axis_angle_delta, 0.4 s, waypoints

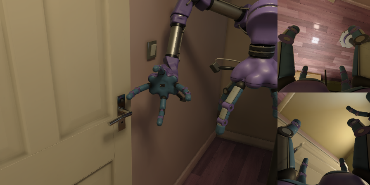R 731 -363 1089, 90 43 -9, 11 -2 99, 194, tips 0 -106 180, 108 0 179, 0 108 179, -108 0 179. L 748 -34 1101, 0 0 -100, -40 -92 0, 195, tips 0 110 179, 110 0 179, 0 -110 179, -110 0 179. Camera 1430 135 1404, -72 -61 -33, -64 77 0

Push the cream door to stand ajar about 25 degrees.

right position: -6.3 -2.4 1.1; rotation: 0.05 -0.90 -0.44 11.1; gripper: 19.5; thumb: 0.0 -0.5 -0.1; index: 0.1 0.0 0.0; middle: 0.0 0.1 0.0; ring: -0.2 0.0 0.0
left position: 0.0 0.0 0.0; rotation: 0.63 -0.77 -0.05 0.1
